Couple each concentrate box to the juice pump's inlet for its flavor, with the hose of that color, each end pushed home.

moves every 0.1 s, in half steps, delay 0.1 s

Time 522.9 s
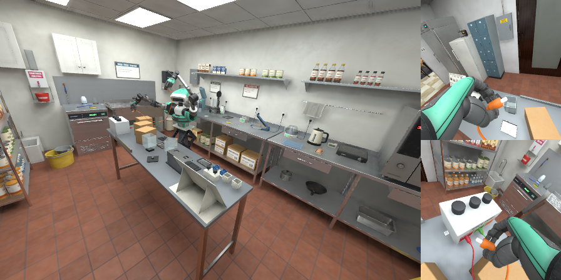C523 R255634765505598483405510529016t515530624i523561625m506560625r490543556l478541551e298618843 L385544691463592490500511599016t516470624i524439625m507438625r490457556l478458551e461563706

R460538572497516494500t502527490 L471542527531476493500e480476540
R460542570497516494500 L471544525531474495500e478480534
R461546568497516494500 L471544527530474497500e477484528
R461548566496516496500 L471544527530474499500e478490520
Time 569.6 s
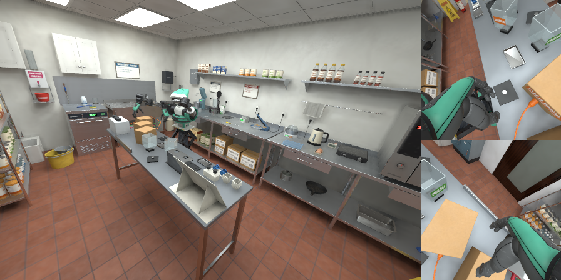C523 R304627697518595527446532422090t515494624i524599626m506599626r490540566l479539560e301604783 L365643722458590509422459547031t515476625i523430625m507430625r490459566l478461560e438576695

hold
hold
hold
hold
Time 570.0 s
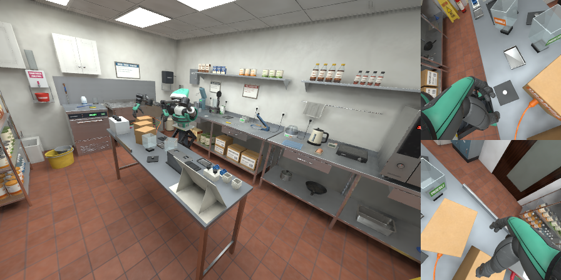C523 R304627697518595527446533423090t515494624i524599626m506599626r490540566l479539560e301604783 L365642722458590509422459547031t515476625i523430625m507430625r490459566l478461560e438576695

L500500500
hold
hold
hold
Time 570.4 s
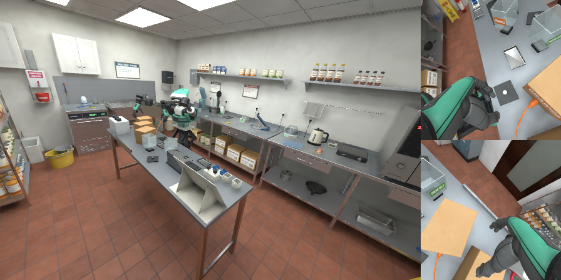C523 R304627697518595527446533423090t515494624i524599626m506599626r490540566l479539560e301604783 L365642722458590509422459547031t515476625i523430625m507430625r490459566l478461560e438576695

hold
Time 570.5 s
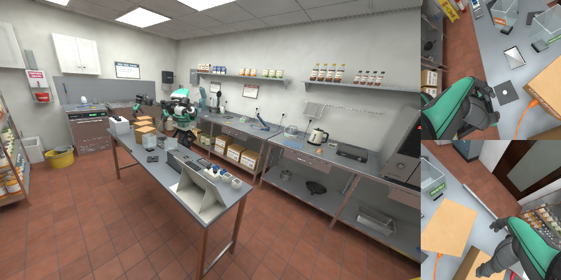C523 R304627697518595527446533423090t515494624i524599626m506599626r490540566l479539560e301604783 L365642722458590509422459547031t515476625i523430625m507430625r490459566l478461560e438576695

hold
hold
R500498500
done
